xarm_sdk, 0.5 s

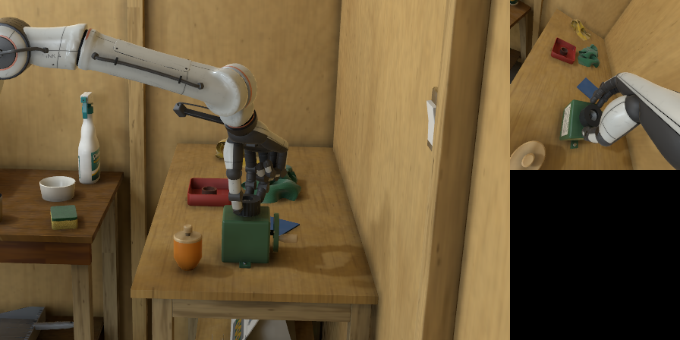R 713 26 129, 1 -1 -100, 57 82 0, 64, tips 21 24 177, 34 109 178, 9 110 178, -14 58 94, -30 56 84. Camera 398 -1622 726, 19 93 -30, 98 -19 3
arm.set_servo_cartesian([713.0, 26.1, 128.6, -179.8, 0.7, 145.2])
arm.set_gripper_position(400)
arm.move_thumb(21.2, 24.0, 176.8)
arm.move_index(34.0, 109.1, 178.0)
arm.move_middle(8.9, 109.6, 178.4)
arm.move_ring(-13.7, 57.6, 93.5)
arm.move_little(-30.1, 55.7, 84.4)

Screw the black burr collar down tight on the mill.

arm.set_servo_cartesian([713.5, 24.9, 128.2, -179.9, 0.0, 186.1])
arm.set_gripper_position(325)
arm.move_thumb(21.3, 30.7, 176.8)
arm.move_index(34.0, 102.6, 178.0)
arm.move_middle(8.9, 101.9, 178.4)
arm.move_ring(-13.8, 57.5, 93.6)
arm.move_little(-30.6, 55.9, 84.0)
